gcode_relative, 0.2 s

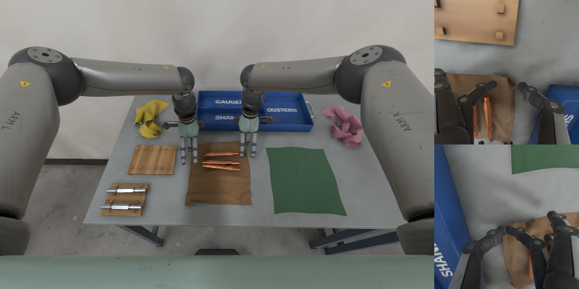R 605 -122 30, -9 0 -100, -100 0 9, 0, tips 0 -10 145, 23 77 145, 0 5 145, -23 77 145. L 587 106 37, -1 0 -100, 100 -1 -1, 36, tips 0 29 145, 23 -101 130, 0 -25 147, -23 -100 131. Base. Head 0 54. Camera 129 0 669, 58 0 -82, 0 -100 0

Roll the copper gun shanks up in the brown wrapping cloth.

T2 G91 G1 X4.0 Y1.4 Z-8.3 A0.0 B0.0 C0.0 S27.4
T2 M100 (thumb) 0.0 -2.2 -0.5
T2 M100 (index) 0.0 1.2 0.5
T2 M100 (middle) 0.0 3.6 -1.5
T2 M100 (ring) 0.0 1.0 0.9
